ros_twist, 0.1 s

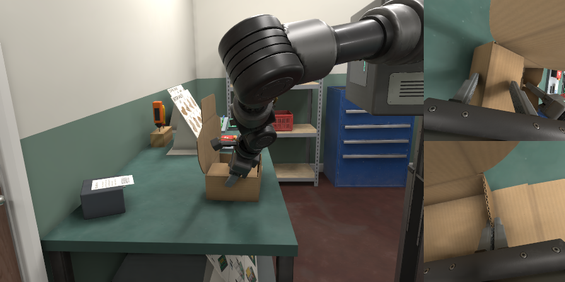R 492 -101 36, 42 2 -91, 7 -100 0, 3. L 482 122 82, 43 -51 -75, 0 -83 56, 60. Base. Camera 328 951 396, 24 -94 -24, -97 -23 -4

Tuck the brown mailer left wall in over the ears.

right_twist: {linear: {x: -0.004, y: 0.002, z: -0.003}, angular: {x: 0.00, y: 0.00, z: 0.00}}
right_gripper: {position: 0.000}
left_twist: {linear: {x: -0.004, y: 0.005, z: -0.025}, angular: {x: 0.61, y: -0.04, z: 0.00}}
left_gripper: {position: 0.055}
cmd_vel: {linear: {x: 0.000, y: 0.000}, angular: {z: 0.00}}
